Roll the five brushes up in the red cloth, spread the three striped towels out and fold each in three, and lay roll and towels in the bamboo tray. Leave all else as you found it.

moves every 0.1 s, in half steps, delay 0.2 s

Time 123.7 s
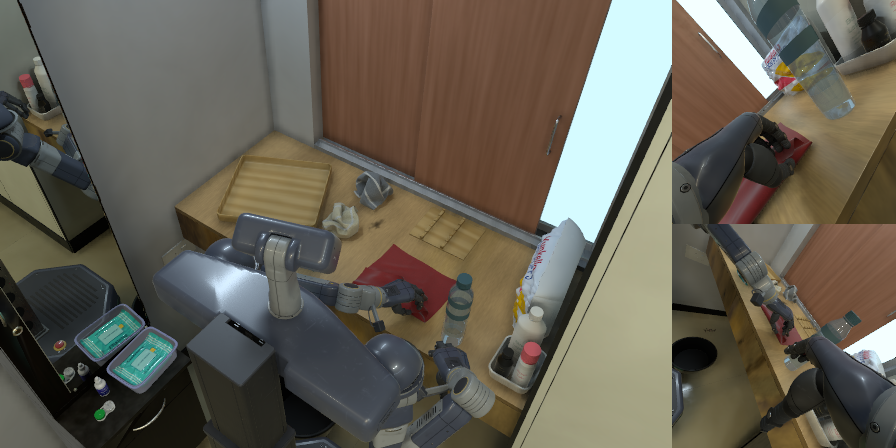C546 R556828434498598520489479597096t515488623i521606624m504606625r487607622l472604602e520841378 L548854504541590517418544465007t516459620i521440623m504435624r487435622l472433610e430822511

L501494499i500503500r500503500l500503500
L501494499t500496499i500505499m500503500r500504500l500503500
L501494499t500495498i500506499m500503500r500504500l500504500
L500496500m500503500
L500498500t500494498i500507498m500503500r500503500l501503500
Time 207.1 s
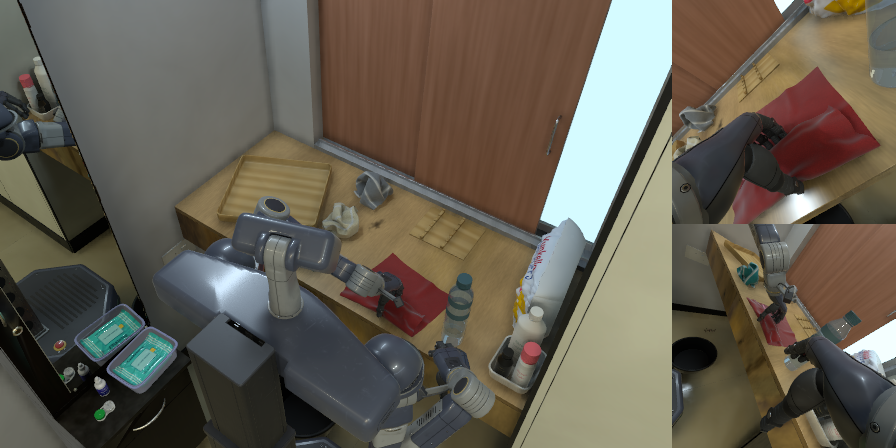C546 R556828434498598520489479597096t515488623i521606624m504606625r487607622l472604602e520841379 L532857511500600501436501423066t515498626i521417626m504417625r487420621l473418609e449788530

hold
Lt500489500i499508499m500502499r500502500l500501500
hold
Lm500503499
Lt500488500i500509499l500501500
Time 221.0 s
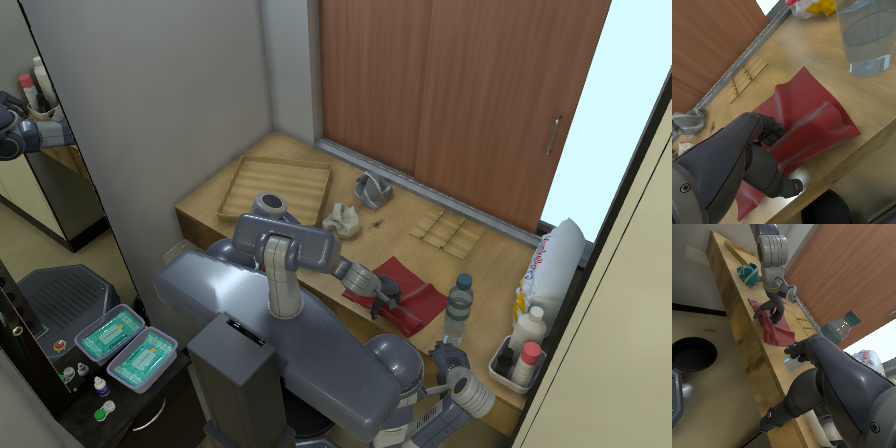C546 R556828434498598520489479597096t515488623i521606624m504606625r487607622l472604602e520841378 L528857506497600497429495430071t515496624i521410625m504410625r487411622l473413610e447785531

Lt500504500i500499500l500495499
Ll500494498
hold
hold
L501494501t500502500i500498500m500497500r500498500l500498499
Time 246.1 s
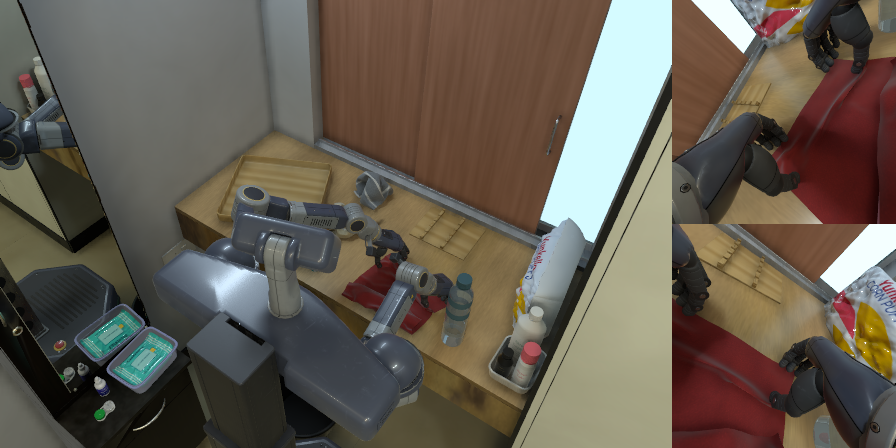C546 R565858513501600500582499558042t515519624i521576625m504576625r487575622l473578610e504831434 L535858549500600500402500481050t515486624i521421626m504420626r488420621l472418610e437780533

Rr500498500l500498499 Lt500499500r500503500l500503500
R500506497t500508499i500496500m500497500r500495500l500495499 Lt501488499i500506499m500503499r500506500l500506500
R499506496t501517497i500491499m500495499r500495500 L497504497t501478496i500512498m500506498
Rt502527493i500487497m500493498l500497500 L494502497t502471493i500516497m500509498r500504500l500504500
Rt502525492i499486497m500492498r500496500l500496500 L494502497t502477494i500514498m500509499r500505500l500504500
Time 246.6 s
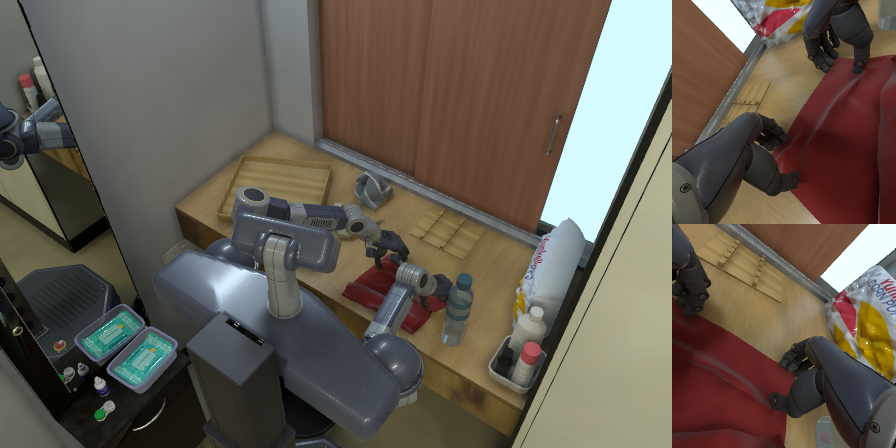C546 R565858513501600501582499558038t515521624i521574625m504575625r487573622l473575609e504831434 L535858549501600500402501481043t515480624i521423625m504422625r488424622l472422610e436781533

R499504496i499489498m500493499r500495500l500495500 L494500497t501485496i499511498m500508500r500506500l500506500
Rt501507498i500493499m500494500r500494500l500494500 Lt498517506i500496502m500499502r500503500l500502500
R497500494t498479508i501508503m500502503r500499500l500500501 L494500497t498514506i500495502m500498502r500506500l500506500
Rt498480508i501507503m500501503r500499500l500499500 L494500497t499504502i500500501m500501500r500505500l500505500
Rm500502502 L494500497t501484495i500508498m500504499
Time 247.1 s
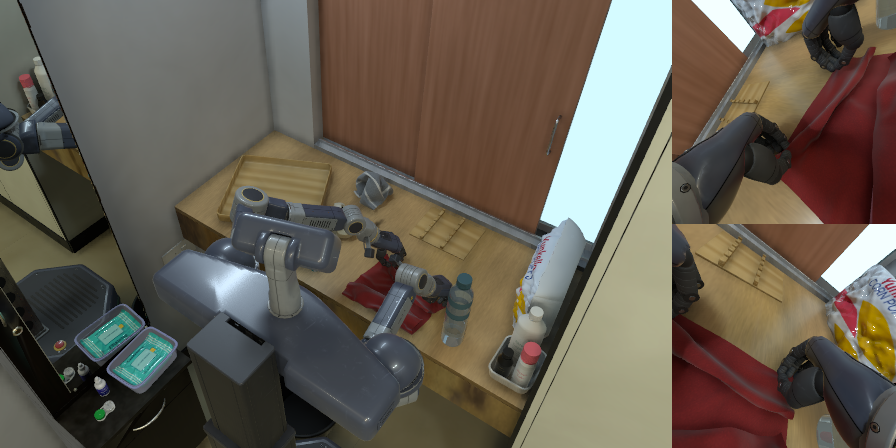C546 R564859513501600501582499558000t517548617i521559623m504564623r487566622l473568609e504832433 L534858549500600500402500481014t516462621i521436624m504431624r488431621l472428610e435781533

R500504497t499496501i500501501m500499501r500498500l500497500 L496502498t502479492i500511497m500506498r500502500l500503500
R499504496t500506499i500499500m500499500r500495500l500495500 L496500498t502483493i500510497m500506499r500502500l500502500
Rt501513497i499495499m500498499r500495500l500495500 Lt499515505i500493503m500500502r500501500l500501500
Rt502516495i499493498m500497499 Lm500501502
Rt501511497r500498500l500498500 L499500496t500504503i500499501m500499501r500503500l500502500
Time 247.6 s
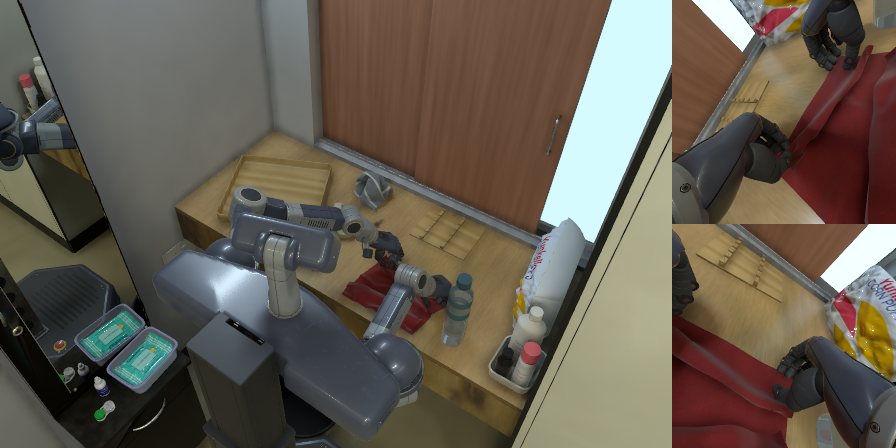C546 R564858513501600501582499558016t515532623i521564625m504564625r487564622l472566609e504832433 L532859549500600500402500481001t516454619i521441623m504436623r488436622l472434610e434781533

Rt499488503i501504501m500501501r500503500l500503500 Lt499507502i500498501m500501501r500499500l500499500e503498500
R500502497i501507503 L500502497r500499500
Ri501508503m499503502
Rt499493502m499503502 Lt500505500i501498500
Rt500495501i500506501m499503501 Lt500504500i501498500
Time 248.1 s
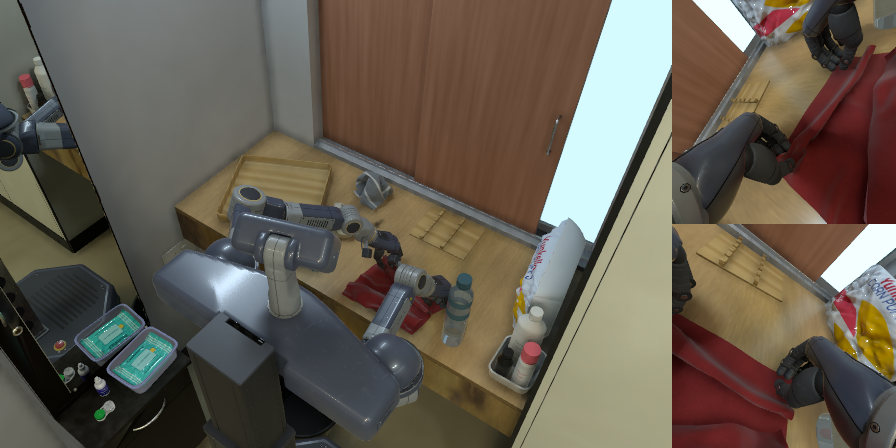C546 R564858512501600501582499558012t515535623i521560625m504562625r487563622l472565609e504832433 L532858549501600500402501481015t515467624i521438625m504436625r488436622l472434610e434780533

Rt500496501i500506501m500503501
Ri500506501
Rt500495501 Lt500501501i500499501
hold
Rt500495501i500502501 Lm500501500r500501500l501502500
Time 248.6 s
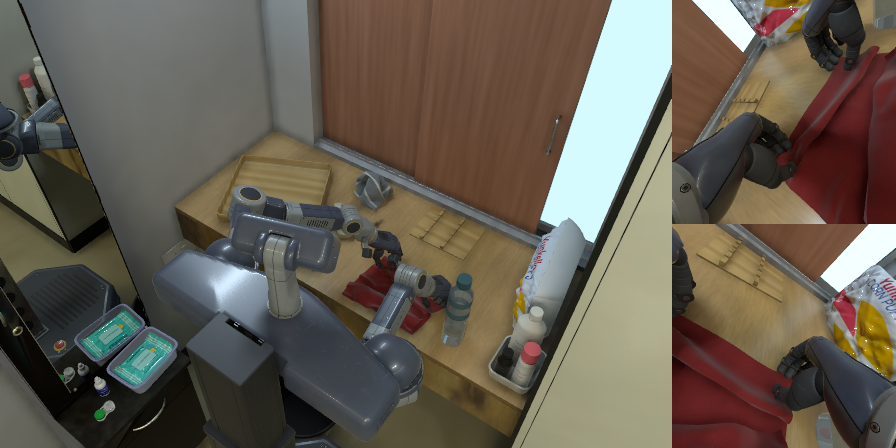C546 R564858512501600501582499558018t515531624i521565626m504563625r487564622l472566609e504832433 L532858549501600500402501481019t515470624i522436626m504437626r488436622l472434610e434780533

R503506500 L500504497500500497500t500495499i499503499m500503499r500506500l501507500
R507506505 L503506497503500492500t501485496i499508498m500505499r500507500
R509506510499500501500t500496501i501502500 L503506497503500492500t502476492i499513496m500507498l500505499
R511506512i501501500 Lt503475489i499513495m500507497r500503500l500503499
R509506510499500501500t501500500 L499502499t502483492i500510496m501506498r500502500l500502500
R509506510499500501500t502503500i500498500m500499500 Li500511496r500502500l500502500
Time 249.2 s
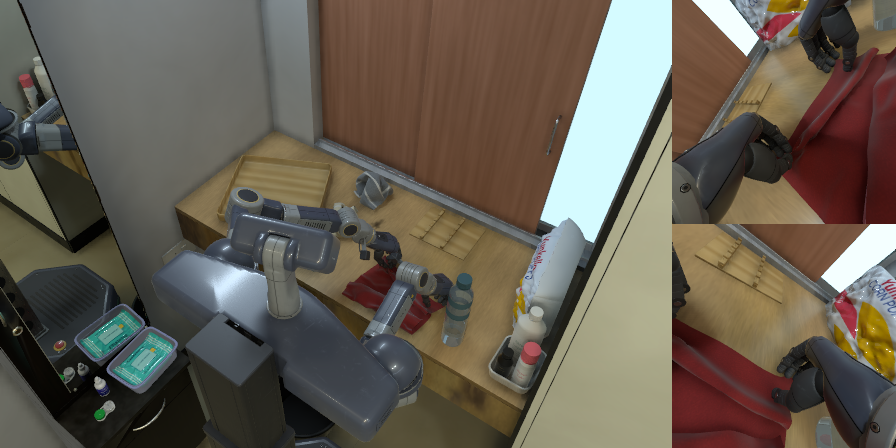C546 R565858514500600500582500558026t513525625i522566626m504565626r487564622l472566609e504830436 L533859548505600502402505481000t516457621i520443624m504443624r488443622l473441609e432782533

R511506509t503505499m500498499 Lt502484493
R509506510499500501500t502506499 L497502497t502484493i499512496m500503499r500502500l500502500
R511506512t502506499i499501500 Lt502483493i499513496m500504499r500502500
R511506512i499504500m500501500r500501500l500501500 Li499514495l500502500
R508498506500500500500t501497500i499511500m500506500r500506500l500506500 L500502497t503484493i499515495m500504499r500502500l500502500
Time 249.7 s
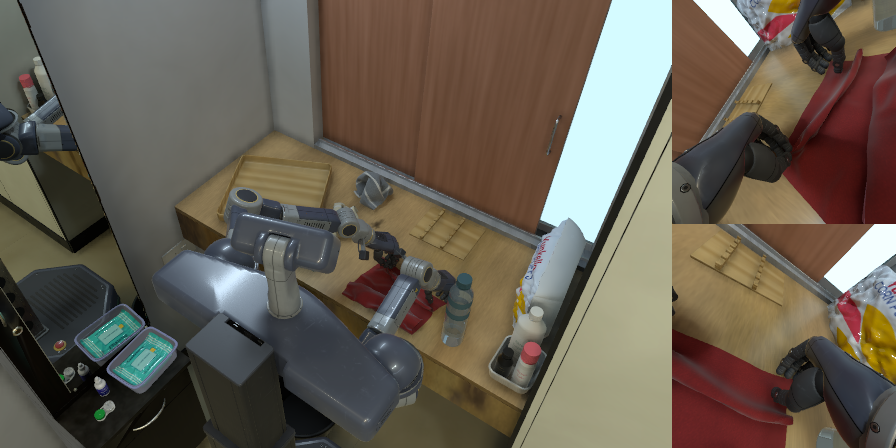C546 R568858518498600498582502558018t515529625i521560625m504563625r487564622l472566609e506828440 L532858548506600502402506480000t515454620i521442625m505446623r488446622l472444609e432781533

R503484500t501495499i500512500m500508500 Lt503483492r500502500l500502500
R499472496t500495500i500511500m500506500e494490511 L500500497i498516494m500504499r500502500l500502500
R497468494t499498500i501501500m500501500r500501500l500501500 L499498496r500502500
R496476493t499491500i500505500m500507500r500508500l500508500 L500494497
R493488493t499483500i500512500m500515500r500516500l500516500 L501490499m500504498l500501500
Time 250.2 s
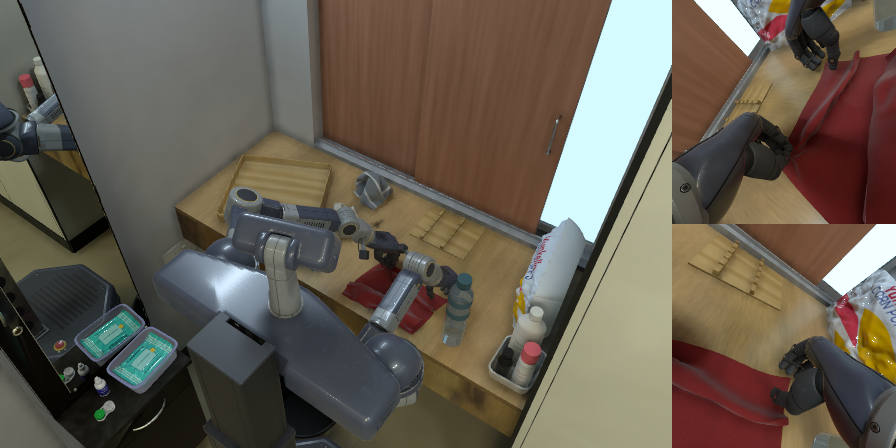C546 R568854518498600498582502558032t516525624i521573625m504570625r487570622l472571609e505826442 L532858549505600502402505481000t514450619i521447624m504448623r488449622l472447609e431781533

R493498493t500482500i500515500m500517500r500516500l500516500 L504486499i499512495r500501500
R495500491501500499500t500488500m500511500r500511500 L504486499
R493500490 L503488500
R493500490l500501500 L503490503t504487494
R493500493 L504488502t501509506i500502501m500501502r500503500l500503500
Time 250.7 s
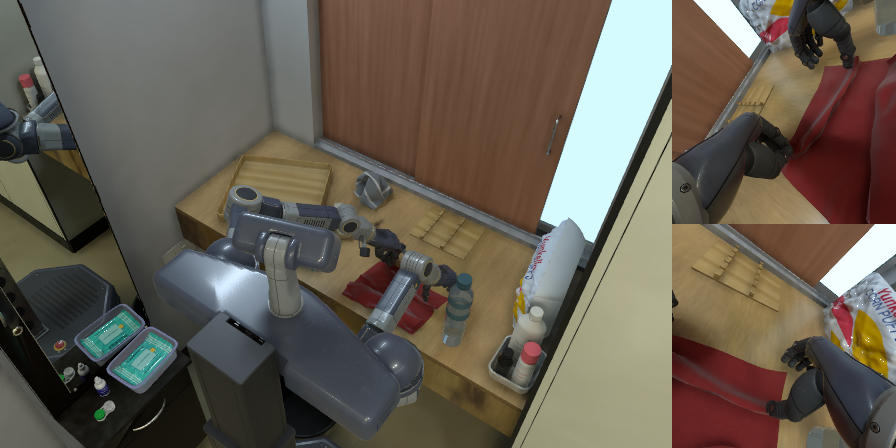C546 R567852516499600499582501558066t515507624i521587625m504587625r487587622l472589609e504827440 L533855549505600502402505481000t514449619i521446625m504448623r488450622l472448609e432780533

R493500493501500499500 L503488500i500503501r500501500l500502500
R493500490 L501490499t501508504i500503500m500498501r500498500l500499500
R493498490501500499500 Lt502494498i499510496m500503498r500497500e507496502
R495500491 Lt502490496i498512496m501505498
Lt502498499i499508497m500503499
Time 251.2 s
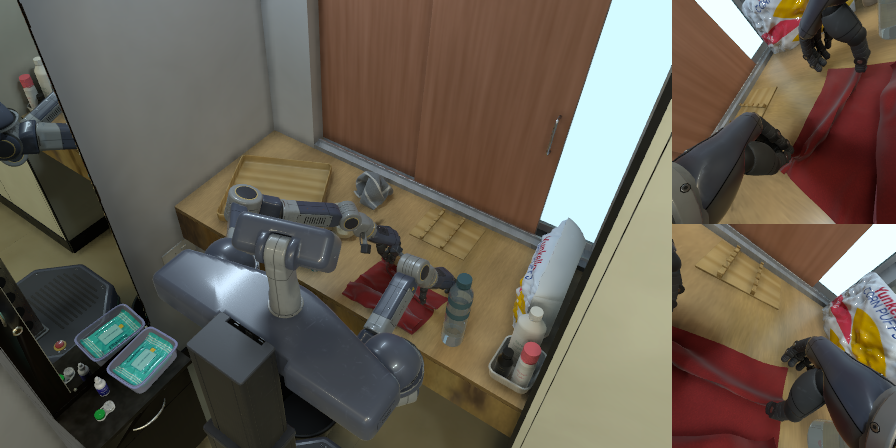C546 R565853515500600500582500558066t515506624i521587625m504587625r487588622l472590609e504828438 L533853550505600502402505481000t514452622i522445627m504448625r488450622l472449609e432779533

Lt501504501i499504499m500501500
Lt501504501i500504499
Lt501503500
hold
Lt500502500
Li500502499
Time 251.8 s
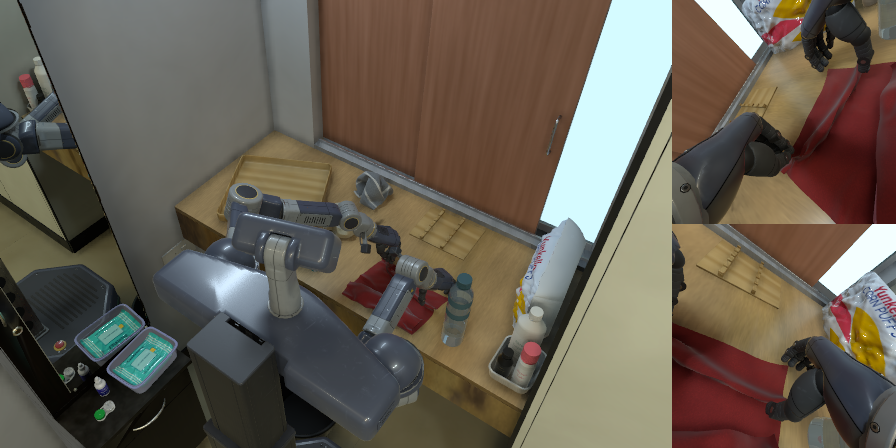C546 R564853514500600500582500558066t515506624i521587625m504587625r487588622l472590609e503829437 L533853550505600502402505481000t514453622i522446627m504449625r488449622l472447609e432778533

L500496497t500504501i500500499m500498500r500498500l500498500
L500494497t500513502i501490502m499491501r500492500l498491501
L500492497t500522502i500485501m499487501r500484501l500486500
L500490497i500485501r500487500l500489500
L500492494t500507501i499496499m501494500r500495500
L498498491500498503500t500508500i499493498m501489499r500492499l501491500
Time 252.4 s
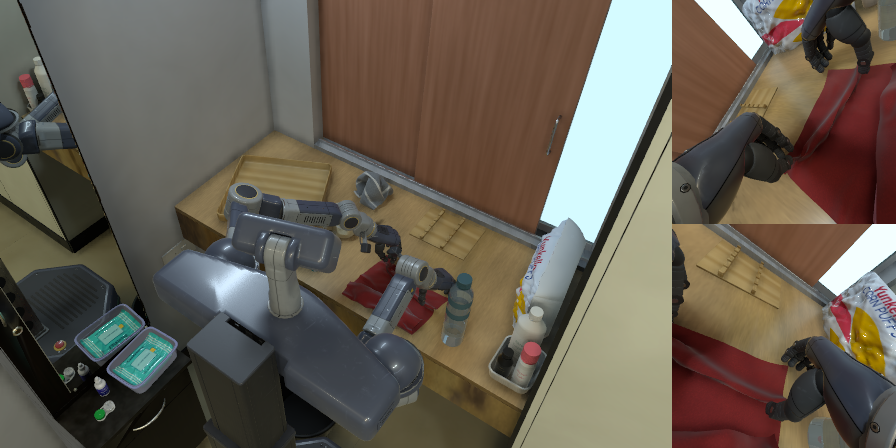C546 R564853514500600500582500558066t515506624i521587625m504587625r487588622l472590609e503829437 L533853550505600502402505481009t514464623i523439628m503442626r488441622l471440610e432778533

L496500490500496503500t500514500i499487498m501483499r500490500l500485500
L498500489t500521500i499479499m500478500r500482500l500481500
L498500489499498501500m500484500l501486500
L498500489500496503500t501509501i499492500r500488500
L499500487500496503500t501503500l501498500
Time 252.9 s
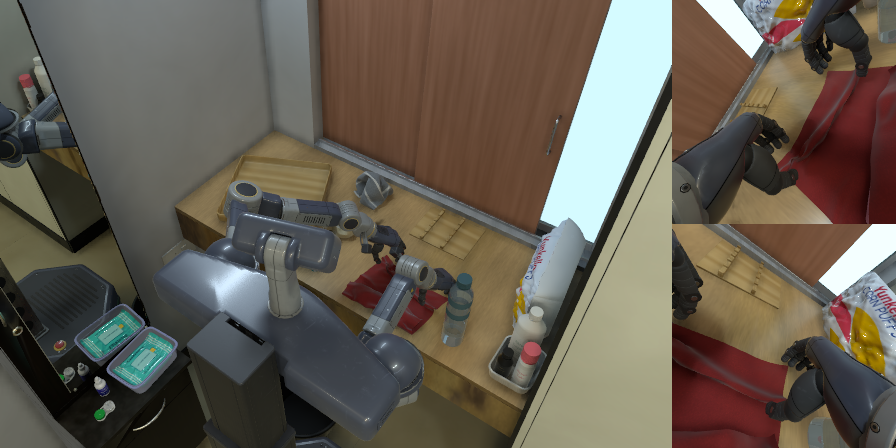C546 R564853514500600500582500558066t515506624i521587625m504587625r487588622l472590609e503829437 L533852548504600502402504479049t514485624i522420626m504421626r488424622l472420610e432776533

L499500487t501500500l500497499
L498500489499498501500
L496500490499496501500
L496500490500496503500
L496500487
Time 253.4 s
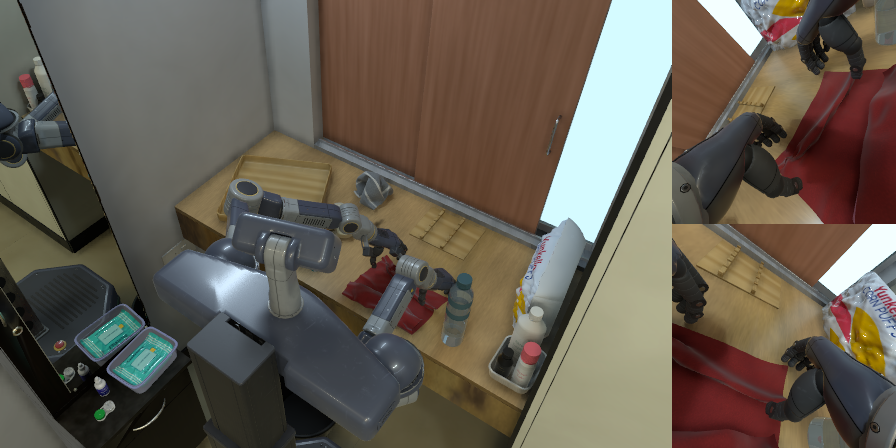C546 R564853514500600500582500558066t515506624i521587625m504587625r487588622l472590609e503829437 L532852546502600500403502476066t515494624i521412626m504413625r488413622l472410609e432775534

hold
L500498494499498501500
L500498497
hold
hold
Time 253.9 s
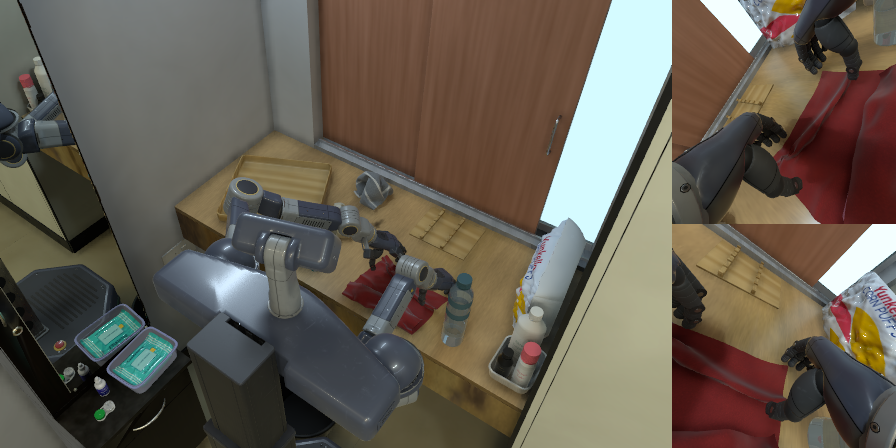C546 R564853514500600500582500558066t515506624i521587625m504587625r487588622l472590609e503829437 L531853544500600500404500474066t515493624i521412626m504413625r488413622l472410609e433774534

R496506496 L499506496e506498500
R493514493 L499514496501500501500
R493516493 L499516496500500503500
R496514493500500503500 L499516493
R496512496 L500512494
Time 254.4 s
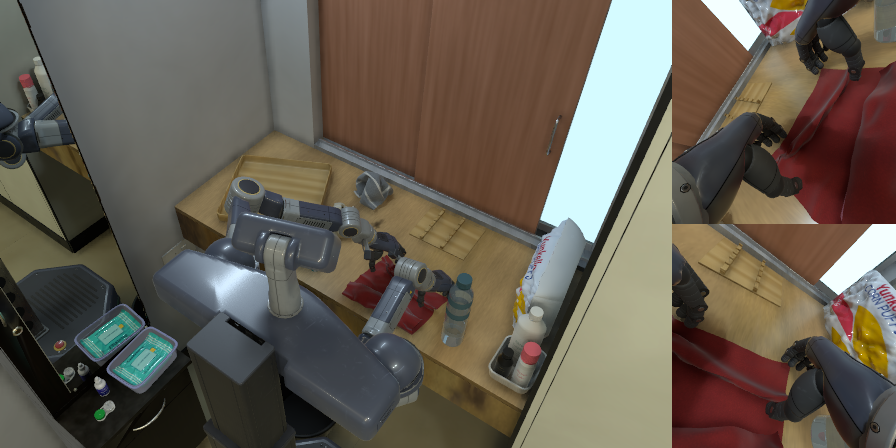C546 R563855514500600500582500558066t515506624i521587625m504587625r487588622l472590609e503830435 L531855544499600500404499474066t515493624i521412626m504413625r488413622l472410609e434774534

R497512497 L500510497
R499510499 L500508497
R500508497t500501500i500499500r500498500l501498500 L500508497t500498500i500503500m500503500r500502500l500503500
Rt500506500i500496500m500499500r500494500l501494500 Lt500496500i501500500m500501500r500505500l500505500
R500504497500500500500t500503500i500497500m500498500r500498500l500498500 Lt500491500i500502500m500502500l500505500
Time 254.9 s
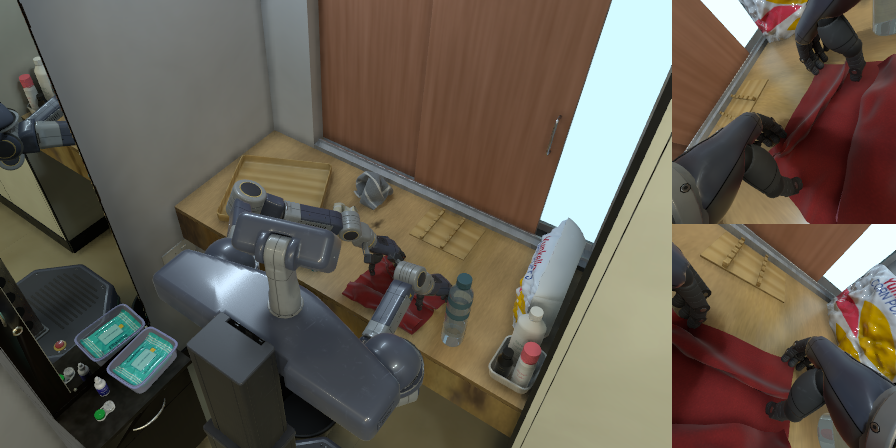C546 R563858513499600500582501558066t515506624i521587625m504587625r487587622l472589609e503831434 L531858543499600500404499474066t515493624i521413626m504413625r488413622l472410609e434776534

R501504499t500505500i500497500r500495500l500496500 L500504497t500496500i500504500m501504500
Rt500502500i500498500m500497500r500499500l499500500 Lt500499500
Rt500503500m500499500r500496500l500496500 Lt500501500i500499500m501500500r500501500l500501500
Rt500507500i500495501m500498501r500497500 Lt500495500i500501500m499500500r500503500l500502500
Rt501512499i500493500m500497500l500497500 Lt500490499i500504500m500501500
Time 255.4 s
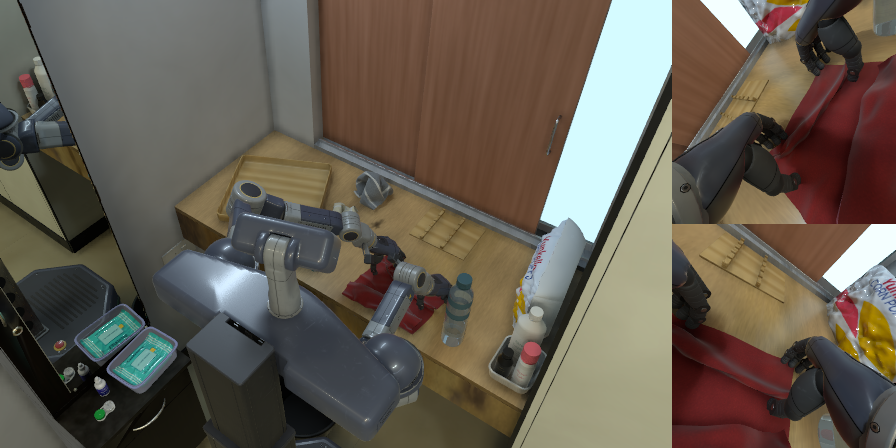C546 R563858513500600500582500558059t515511624i521583625m504585625r487582622l472584609e503831434 L531858543500600500404500474057t515488624i521415626m504417625r488418622l472416609e434776533

Rt501512499i500493500m500496500r500498500l500498500 Lt501488499i500506500m500503500
R500504497t500509499i500493499m500495500r500496500l500497500 Lt501490499i500507500m500504500r500502500l500502500
Ri500494500m500495500r500495500l500495500 Lt500492499i500507500m500505500r500503500l500504500
R500504497t500504500i500494500m500495500r500494500l500495500 L499504499t499507501i500503500l500503500
Rm500496500r500495499l500495500 Lt499509501i500505500m500503500
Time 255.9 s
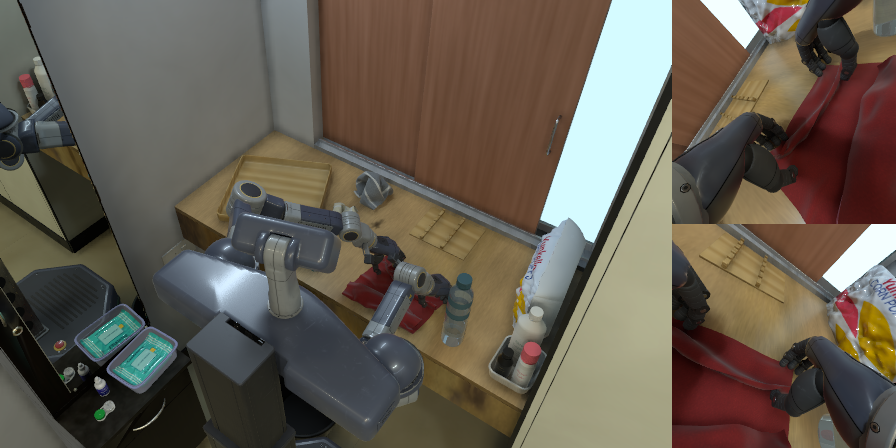C546 R563858514500600500582500558038t516524623i521575625m504580625r487576622l472578609e503831434 L532858543500600500404500474040t516474623i521419626m504420625r488421622l472419609e434777533

Rt500501500m500497500r500496499l500496500
R500504497t500499500i500498500m500497500r500496500l500496500 Li500505500
Rt500498500r500498500l500498500 Lt500499500i500501500r500504500l500504500
R500504497t499496500i500500501r500501500l500501500 L499504499t500494500i500502500m500501500
Rt499495501i500502501m500499501r500504500l500504500 Lt501490499i500504500m500502500
R500504497t500495501i500502500r500505500l500505500 Lt501488498i500506499m500503499r500502500l500502500
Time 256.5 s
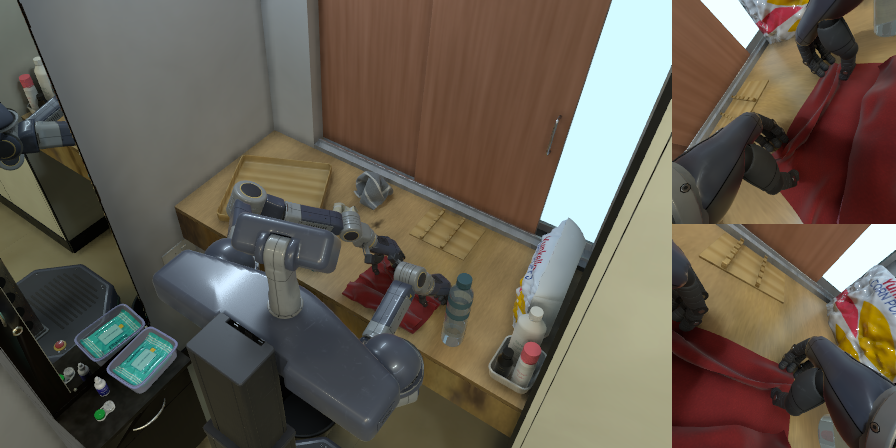C546 R563858514500600500582500558034t515524623i521572625m504575625r487570621l472572609e503831434 L532858544500600500404500474044t515481624i521422625m504423625r488426622l472424609e434777533

Rt500499501i501500500m500497501r500501500l500501500 Lt501490498i500507499m500504499r500503500l500503500
Rt500504500i500497500m500499500r500494500l500494500 Lt500493499i500507499m500504500r500503500l500503500
Rt501509499i500495500 Lm500503500r500503500l500503500
R500504497t501513498i500493499m500498500 Lt499509502i500501501m500501501r500499500l500499500
Ri500493499m500497499r500497500l501497500 Lt499504501r500502500l500502500
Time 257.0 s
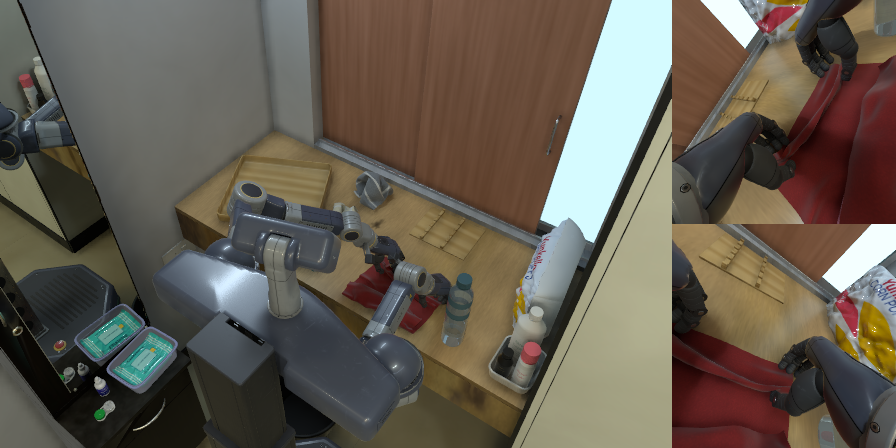C546 R563858514500600500582500558033t515524624i521570625m504573625r487569622l472571610e503831434 L532858544500600499404500474025t516468622i521429625m504428625r488430622l472428609e435777533

R502504496t500508498i500494499m500497499r500497500l500497500 L499502499t500498500i500502500m500501500r500503500l500503500
Rt500504499m500497500r500497500l500497500 Lt500501500i500499500m500499500
Rt499500500r500497500l500497500 Lt500498500i500502500m500501500r500503500l500503500
Rt500499500 Lt500502501m500503500r500501500l501501500
R501502499t500503500i500497500m500498500r500498500l500498500 Lt500501501i500504500m500504500
Li500504500m500504500
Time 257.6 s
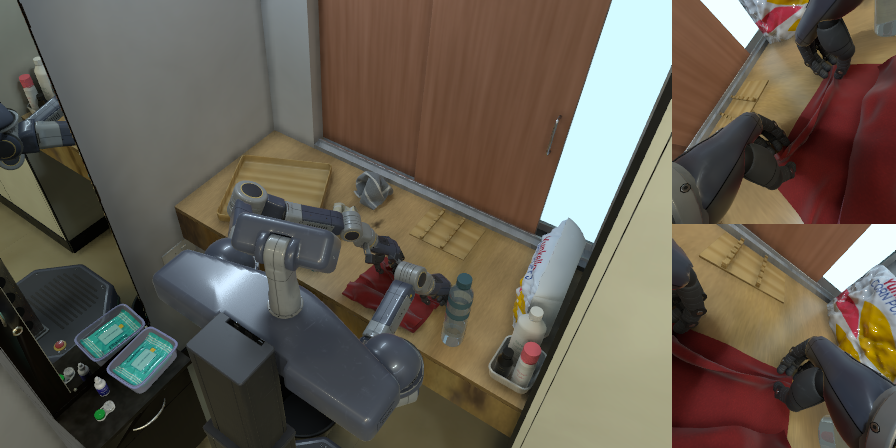C546 R563858514499600500582500558016t516535622i521562624m504568624r487564622l472566610e504831434 L532858544500600499404500474028t515472624i521429625m504428625r488433622l472431609e435777533

Rl500499500 L499504499t500497500i500502500m499500500r500502500l500502500
Ri500498500m500498500r500498500l500498500 Lt500492498i500503499m500501499l500503500
Rt500498500i500499500r500497500l500497500 Lt501488497i500505499m500502499r500503500
Rt500499500 Li500505499
R502502496t500503500i500498500m500499501
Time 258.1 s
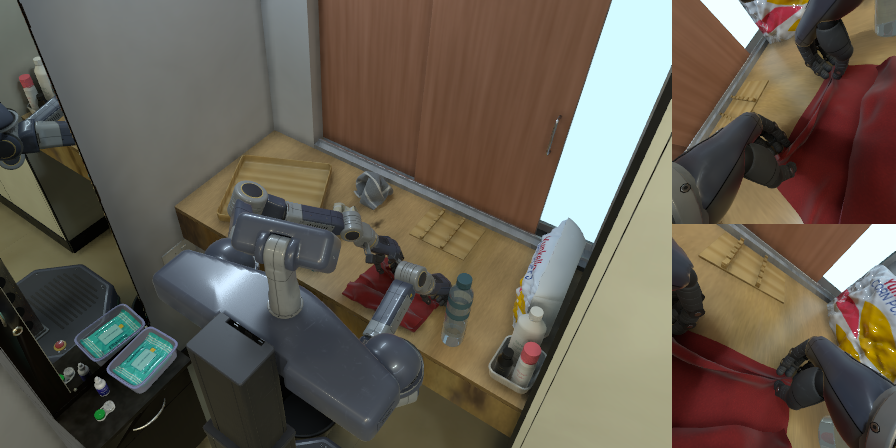C546 R563858514499600500582500558010t516537622i521560624m504566624r487562622l472564609e504831435 L532858544500600499404500474023t515470624i521432625m504432625r488435622l473433609e435777533

Rt500504499m500499500 Li500503499m500501500r500501500l500501500
Rt500504499i500498500m500499500r500499500 L499502499t500499500i500503500
R503502497t500504499i500497499m500498500r500498500l500498500 Lt500499500m500501500l500502500
Lr500501500
Lt500498500i500503500m500502501r500502500l500502500
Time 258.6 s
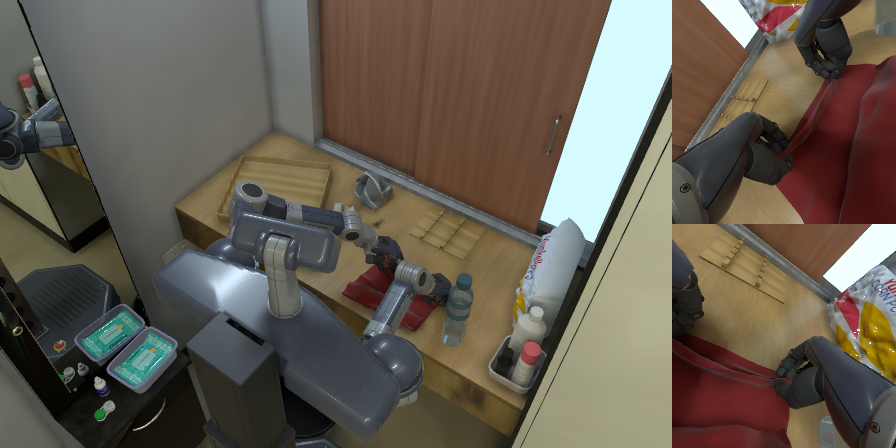C546 R564858514499600500582501558005t516540622i521557624m504563624r487559621l472561609e504831435 L532858544500600499404500474009t516460622i521437624m504435624r488437622l473435609e435777533

Rt500502500m500499500r500499500l501499500 Lm500502500
Ri499499500r500499500 Lt500498500
Rl500499500 Lt500498499i499503499m500502499r500502500l500502500
Rt500501500r500499500l500499500 Lm500502500
Rt500499501i500500501m500500501r500499500l500499500
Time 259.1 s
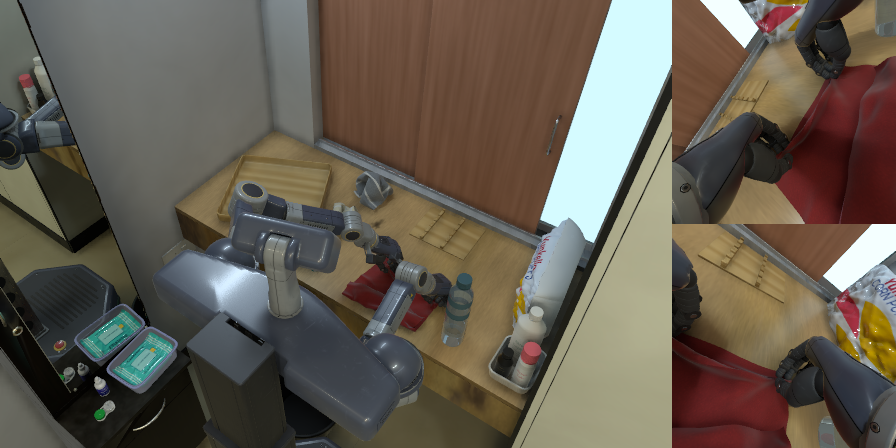C546 R564858514499600500582501558001t516542622i521555624m504561624r487557621l473559609e504831435 L532858544500600499404500474005t516458622i521439625m504437624r488439622l473437609e435777533

Rt499497501m500501501l500499500
Rt499496501i500501501r500499500l500499500
Rm500500501r500498500l500498500
Rt500497501
Rt500497501
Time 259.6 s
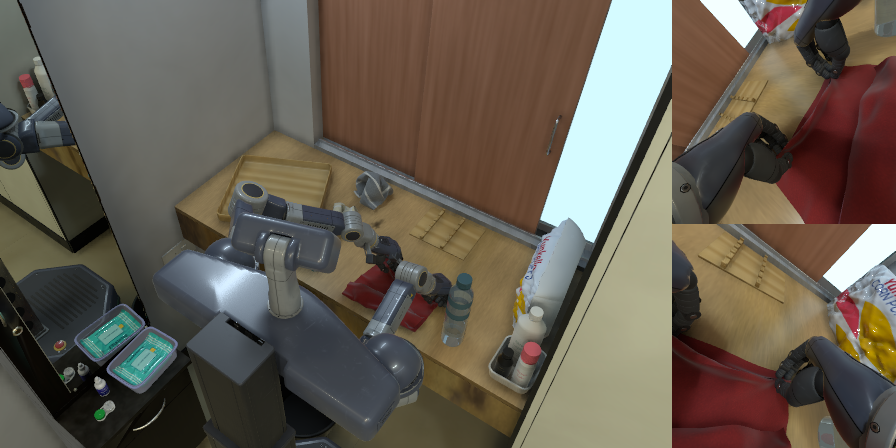C546 R564858514499600500582501558003t516540623i521555624m504561624r487556621l472557609e504831435 L532858543500600499404499474003t517457621i521439624m504439624r488441622l473439609e435777533

Rm500501500
R501502499495500507500
R504500499488500516500t500497501
R506498500483500523500i501502501r500501500l500501500
R504498499482500525500t500498501i501503501r500503500l500503500
R503498500486500518500t500493501i500508501m500504501r500509500l499509500
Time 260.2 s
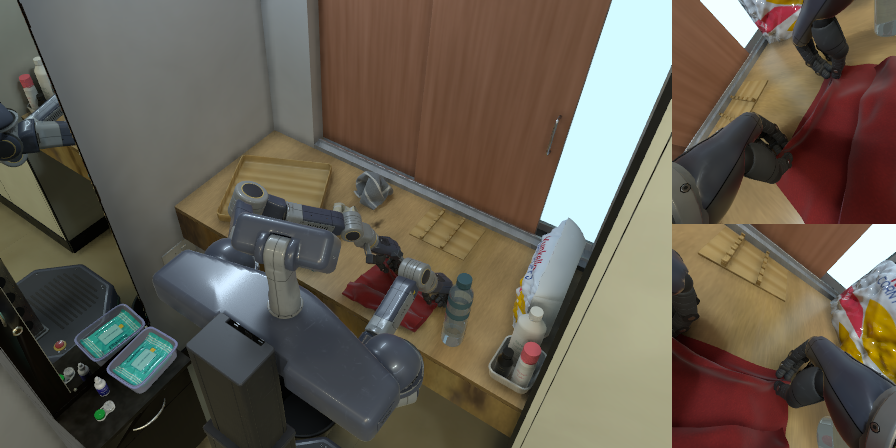C546 R564858514491599494581511557007t515536624i520556625m504560624r487554621l472556609e505826442 L532858543500600499404499474003t516457621i521440624m504439624r488441622l473439609e435777533

R501498501t500496501i500507501m500502501r500506500l501506500
R501498501500500500500t500492500i500512501m500506501r500509500l500510500
R504498502503500497500t500498500i500509501m500504501r500504500l500504500
R504500502t500494499i500513500m500509500r500508500l500508500 Lt500499500
R504500502503500497500t500496500i500511500m500508500
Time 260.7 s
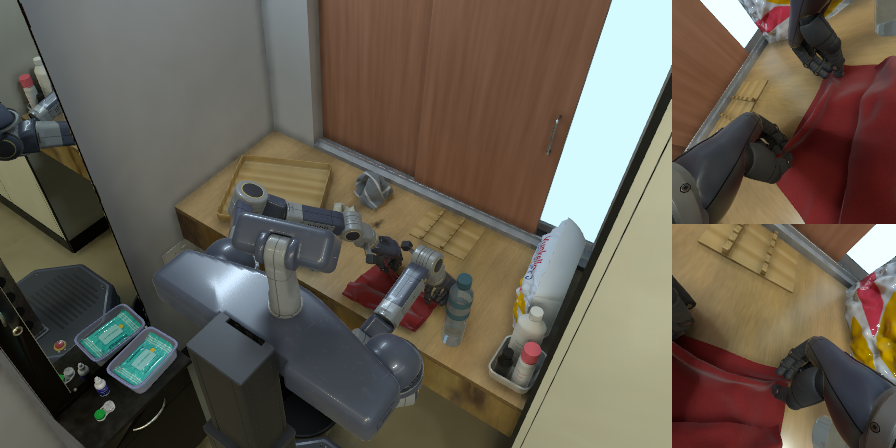C546 R564857515481597487579523556019t515529625i521562625m504564625r487563621l473566610e508823446 L532858543500600499404499474002t516457621i521440624m504439624r488441622l473439609e435777533

Ri500511500m500508500
Rt500498500 Li500502500r500501500l500501500
Rm499503501
R503502497 Lm500501500
Rt500505499i500502500m500501500r500498500l500498500
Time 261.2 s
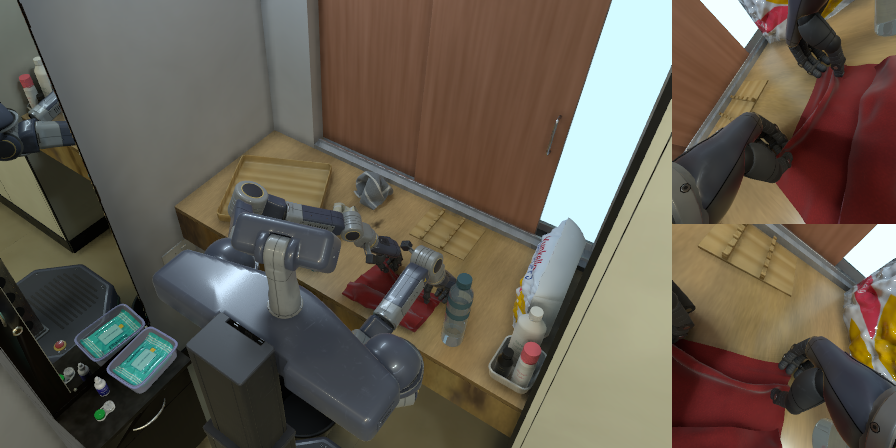C546 R565857515482598488580521557032t515525624i521572624m504572625r487570621l473572610e508823446 L532858543500600499404499474002t517456621i521440624m504439624r488441622l472439609e435777533

R503502497t501510498i500498500m500499500
Rt501513497i500496500m500498500 Lt499499500r500501500
hold
Rt500505499
Rt500501500r500499500l500499500 Lt500499500i500502500l500501500
R499500496500502497500t500498501 Lm500501500
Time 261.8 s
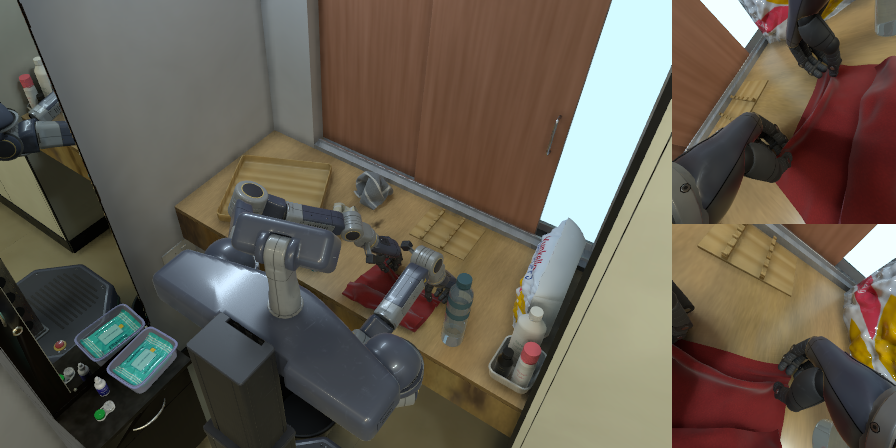C546 R565857515482598488580521557017t516537621i521568624m504569624r487568621l473570610e508823446 L532858544500600499404499474000t516456621i521441624m504440624r488442622l472440609e435777533

R496500496502502496500t499492502i500502501m500502501r500502500l500501500
R495500494504500496500t499484503i500507501m500505501r500507500l500507500 Lt500498500i500503499r500501500
R493500493504500496500t499483502i500507501m500506501r500508500l500508500 Lm500501500l500501500
R493502493506500492500i500508501m500506501r500507500l500507500
R495504494508500488500i499506500m500505500r500503500 Li500503499
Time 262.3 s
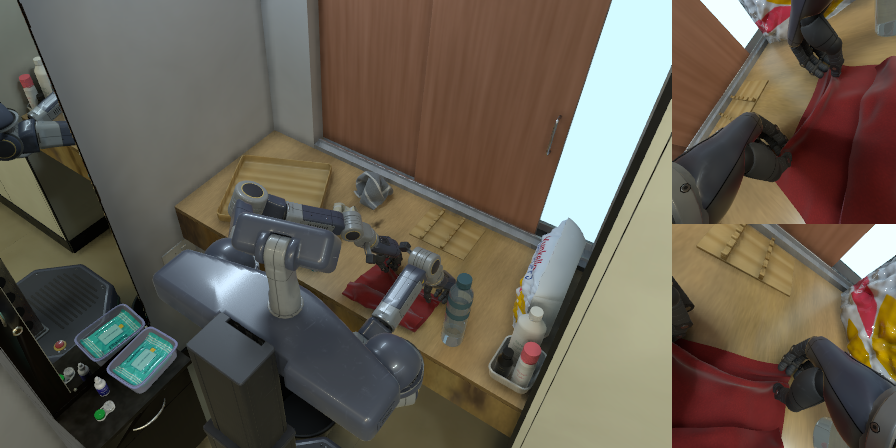C546 R564857515485598490581518557029t515527624i521570625m504571625r487572621l472574610e506825444 L532858544500600499404499474000t516455621i521441624m504440624r488443622l472441609e435777533

R497506494509500486500i499506500m500504500 Lt500498499r500501500
R499508496511500485500t500499500m500504500
R499508496509500486500i500504501
R499506496508500490500
R500504497505500493500
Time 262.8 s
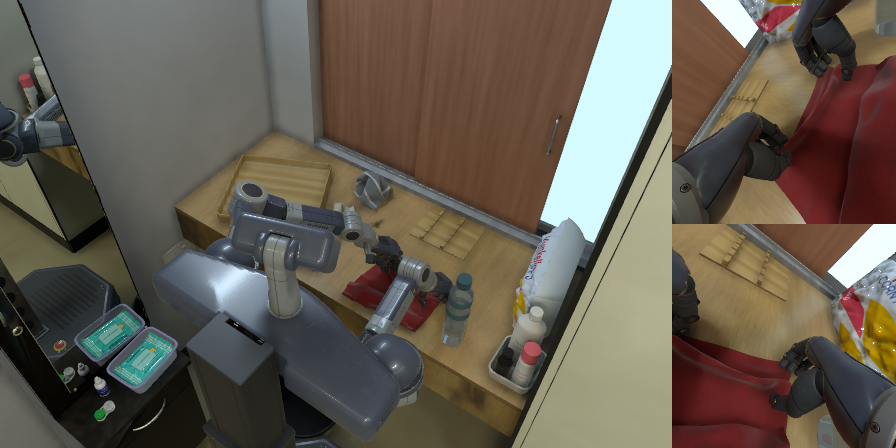C546 R563858514498600499582503558043t515518624i521576625m504576625r487576621l472578610e504831435 L532858544500600499404499474000t516455621i521441624m504440624r488444622l472442609e435777533

Rm500499500
R499506499t500501500i500499500m500501500r500497500l500496500
R497506497t500506499i500496499m500499500
Rt501510499i500494499m500498500r500497500
R499506496t501512498i500494499 Lm500501500
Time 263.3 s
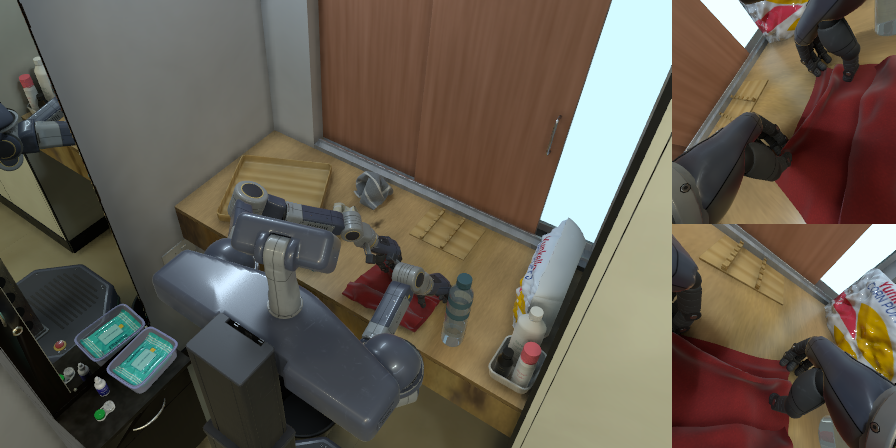C546 R563858514502600501582498558045t515518624i521578626m504578625r487575621l472576610e504832433 L532858544499600499404499474000t516455621i521442624m504440624r488444622l472442609e435777533

Ri500495500m500497500r500498500
Rt501508499i500496500m500497500r500497500l500498500
R497504497t500505500i500496500m500496500l500497500
Rt500504500m500496500r500497500l500496500
Rt500504500i500496500m500496500r500497500l500496500
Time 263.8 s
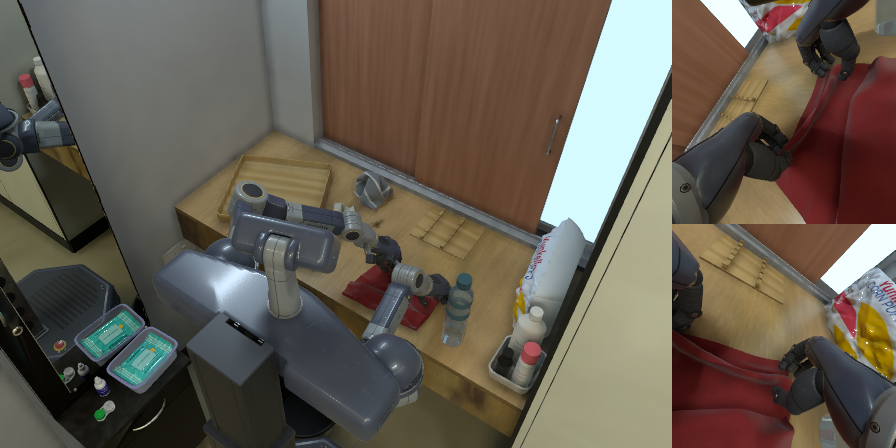C546 R563858514502600501582497558027t516531622i521571625m504574625r487571621l472574610e504832432 L532858544499600499404499474000t516455621i521442624m504441625r488444622l472442609e435777533

Rt500504499i500496499m500496499r500496500l500496500
Rt500504499i500496499
Rt500504499i500496499m500497500r500497500l500497500
R497502497i500498500
Rr500498500
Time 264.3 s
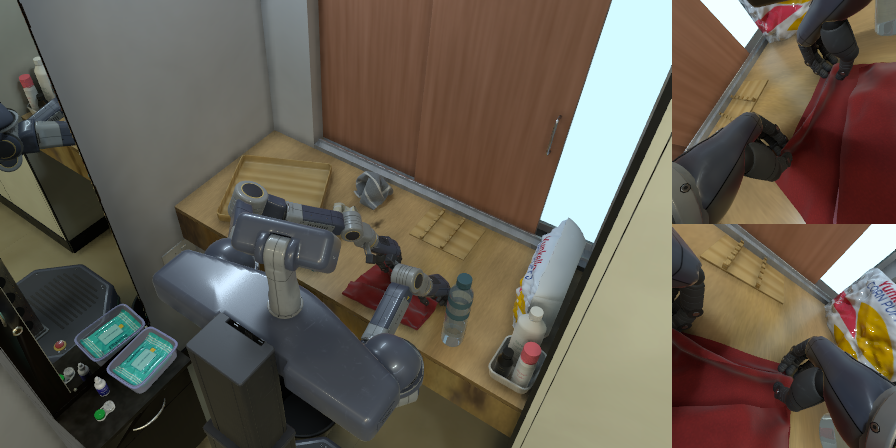C546 R563858514502600501582497558016t516536622i521565624m504569624r487566621l472568610e504832432 L532858544499600499404499474000t516455621i521442624m504441625r488444622l472442609e435777533

R497502497t500502500i500499500m500498500r500498500l500498500
Ri500498500
R497504497t500502500m500498500
R497502497i500498500r500499500l501499500
R496502496t500502500i500498500m500498500r500498500l501498500
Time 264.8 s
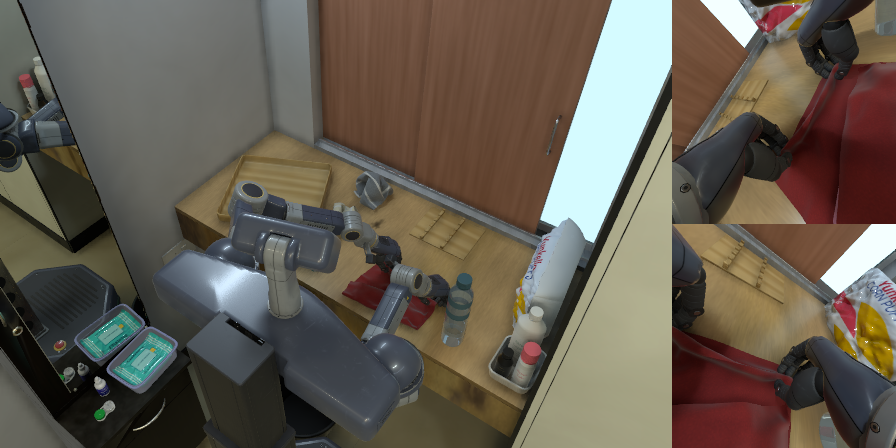C546 R562858513502600501582497558011t516539622i521563624m504566624r487563621l472565610e504832432 L532858544499600499404499474000t516455621i521442624m504441625r488444622l472442609e435777533

Ri500498500
R497504497t500502500i500498500m500498500r500498500
Ri500498500l500499500
R497504497t500502500r500498500l500498500
Ri500498500m500498501
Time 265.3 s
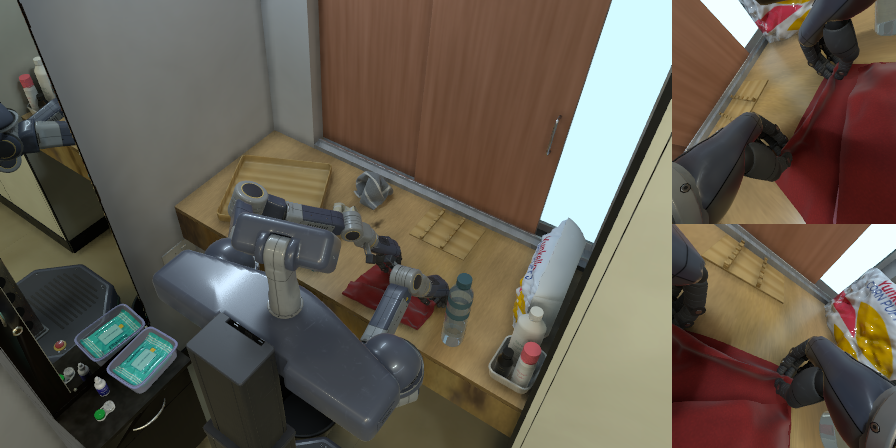C546 R562858513502600502582497558006t516541622i521560624m504563624r487561621l473563610e503833431 L532858544499600499404499474000t516455621i521442624m504441625r488444622l472442609e435777533

Rt500502499r500498500
Rt500502499i500498499m500498500l500499500
Rt500502499i500498499r500498500l500498500
Ri500498500m500499500
R499502499
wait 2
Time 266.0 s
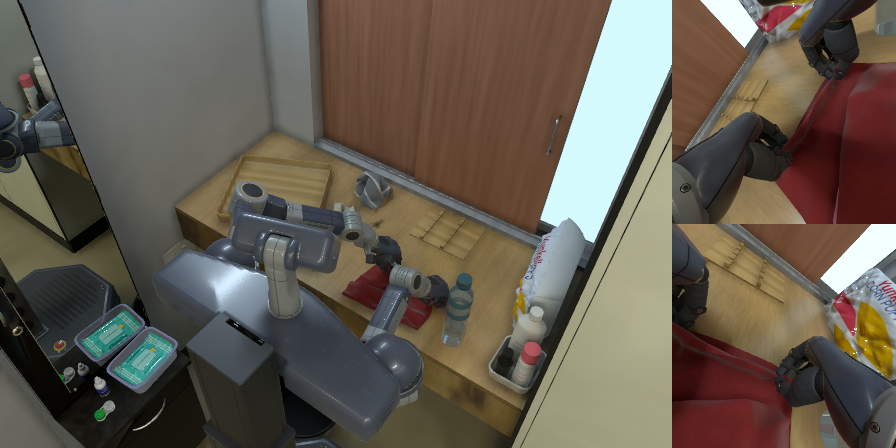C546 R562859513503600501582497558001t517543621i521558624m504561624r487557621l473560610e503833431 L532858544499600499404499474000t516455621i521442624m504441625r488444622l472442609e435777533

R499498499t500502500m500499500 L499496499
R499492499e493496507 L499490499
R499488501i500498499 L500486500
R499486501t500503499m500499500r500499500l500499500 L500486500
R498490504 L500488503
R498492510 L500490508
